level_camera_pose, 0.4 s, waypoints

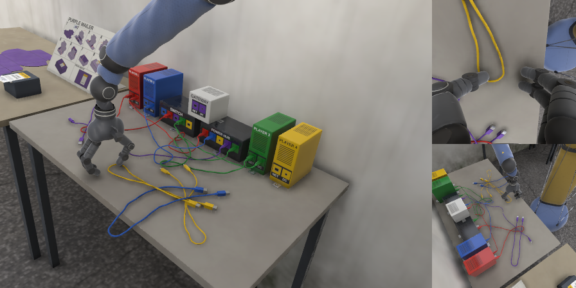R -278 654 937, 0 100 -1, -77 -1 -63, 59, tips 0 -41 167, 15 41 168, -15 40 168. Base. Camera 673, 5 50 87, 99 -11 0
R431663484500600499423499437059t500500500i500500500m500500500 B500500500

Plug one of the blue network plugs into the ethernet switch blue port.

R431651484500600499423499437058t500499499i500498500m500499500
